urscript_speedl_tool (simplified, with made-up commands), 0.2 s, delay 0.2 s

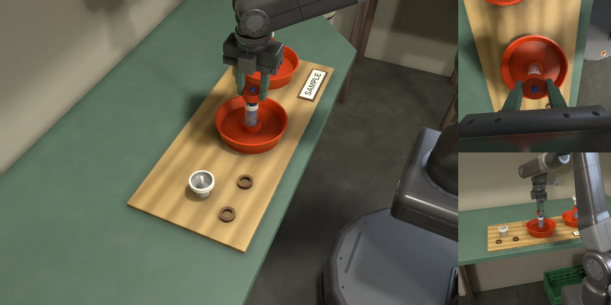R 38 588 694, 1 100 0, 92 0 -39, 39. Camera 721, -1 75 66, 100 2 0

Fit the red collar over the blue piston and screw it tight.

speedl(in_tool([0.002, 0.001, 0.043, 0.01, -0.04, 0.13]), a=5)
rq_move(182)
